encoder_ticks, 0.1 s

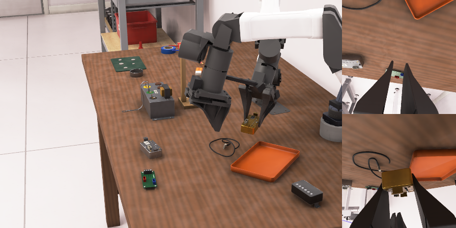R joints 60 -16 138 21 105 9, 241 -60 64, 52 38 -77, -69 72 -10, 38. L joints 38 30 65 70 97 27, 399 40 122, 27 -6 -96, 16 99 -1, 18. Camera 955 1204 706, -32 -86 -39, -93 36 -3
2732,1865,3616,2283,3243,2153,38,2475,2394,2786,2847,3151,2361,18

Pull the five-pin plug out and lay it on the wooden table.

2752,1957,3558,2251,3250,2173,28,2449,2372,2806,2847,3145,2336,18
